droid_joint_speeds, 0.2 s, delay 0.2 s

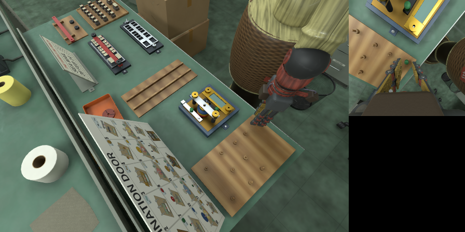R joints 9 6 46 109 -1 20 81, 430 -67 54, -1 0 -100, -100 0 1, 31. Torso joints 310. Base. Camera 784 -268 635, -44 -15 -88, -24 97 -4

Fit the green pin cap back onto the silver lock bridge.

[0.00, 0.11, 0.06, -0.07, 0.00, -0.09, 0.01, 0.77, 0.000, 0.000, 0.000, 0.00]
